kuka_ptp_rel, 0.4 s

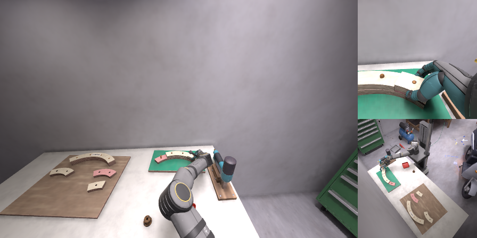R joints 136 -67 110 93 123 39 -26, 672 0 57, 42 45 -79, 78 -62 7, 38, tips 13 15 105, 17 65 105, 4 65 105. Torso joints 466. Base. Camera 32 153 670, 90 -6 -44, -7 -100 0

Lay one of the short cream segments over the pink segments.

PTP_REL {A1 0.07, A2 -0.75, A3 0.46, A4 -0.03, A5 1.27, A6 -0.17, A7 -0.73}
GRIP(22.6)
